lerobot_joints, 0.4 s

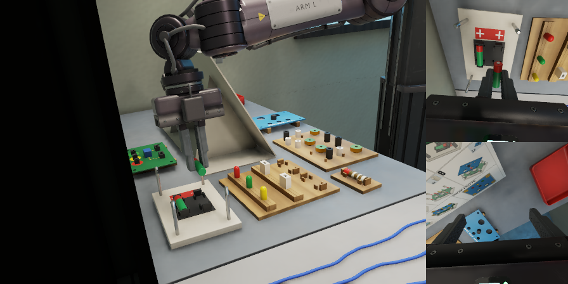R joints 0 -7 -9 106 -22 -108 30, 429 -111 212, 0 0 -100, 0 -100 0, 110. L joints 6 14 22 77 -33 -88 -55, 434 446 97, -8 15 -98, -90 -44 1, 13. Torso joints 930. Base. Camera 334 938 322, 13 -93 -36, -99 -10 -9
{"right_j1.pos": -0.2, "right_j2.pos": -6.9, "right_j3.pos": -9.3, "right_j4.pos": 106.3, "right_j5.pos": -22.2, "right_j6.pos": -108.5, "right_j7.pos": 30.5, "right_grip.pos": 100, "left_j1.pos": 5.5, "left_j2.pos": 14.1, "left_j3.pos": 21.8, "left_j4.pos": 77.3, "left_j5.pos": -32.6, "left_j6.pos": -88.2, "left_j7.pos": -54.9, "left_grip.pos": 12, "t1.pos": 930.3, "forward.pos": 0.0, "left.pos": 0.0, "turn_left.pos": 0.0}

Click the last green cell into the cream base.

{"right_j1.pos": -0.1, "right_j2.pos": -6.9, "right_j3.pos": -9.3, "right_j4.pos": 106.2, "right_j5.pos": -22.2, "right_j6.pos": -108.5, "right_j7.pos": 30.5, "right_grip.pos": 100, "left_j1.pos": 5.5, "left_j2.pos": 17.2, "left_j3.pos": 15.8, "left_j4.pos": 70.3, "left_j5.pos": -29.3, "left_j6.pos": -80.6, "left_j7.pos": -53.1, "left_grip.pos": 0, "t1.pos": 930.3, "forward.pos": 0.0, "left.pos": -0.1, "turn_left.pos": 0.0}
